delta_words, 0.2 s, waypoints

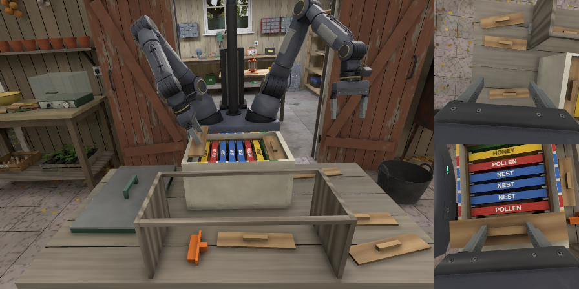R -94 375 881, 41 91 4, -4 6 -100, 79. L 466 298 827, -1 97 -26, -100 0 3, 92. Base. Camera 639, -2 43 90, 100 5 0

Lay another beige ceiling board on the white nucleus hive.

R down 12 close 10 L right 0 B500500500
